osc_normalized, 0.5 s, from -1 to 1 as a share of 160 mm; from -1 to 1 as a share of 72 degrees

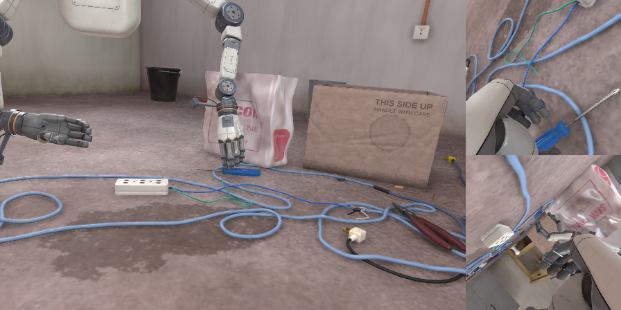R 391 -25 122, 74 67 3, -64 72 -28, 50, tips 15 14 124, 21 79 125, 4 79 125, -12 80 122, -27 82 109. L 305 390 44, -10 19 -98, -97 20 14, 40, tips 15 -19 124, 21 -74 125, 4 -74 125, -13 -75 121, -27 -77 109. Camera 1246 157 329, -93 25 -26, 24 97 7

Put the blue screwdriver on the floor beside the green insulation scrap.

[0.000, 0.000, 0.000, 0.000, 0.000, 0.000, -0.04, 0.000, 0.000, 0.000, 0.000, 0.000, 0.000, 0.000, 0.000, 0.000, 0.000, 0.000, 0.000, 0.000, 0.000, 0.000, 0.005, 0.044, -0.002, -0.005, -0.003, -0.006, 0.17, 0.000, 0.000, 0.000, 0.000, 0.000, 0.000, 0.000, 0.000, 0.000, 0.000, 0.000, 0.000, 0.000, 0.000, 0.000]
